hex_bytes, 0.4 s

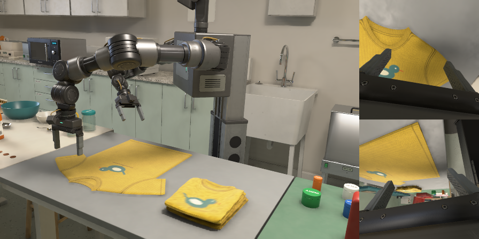R -215 435 1572, 40 73 -55, 68 16 72, 110. L -401 446 1156, 0 100 0, -86 0 50, 110. Base. Camera 1318, 1 27 96, 100 -3 0

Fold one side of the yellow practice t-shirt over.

5917B49FC568951003000800800800800800800000800800800
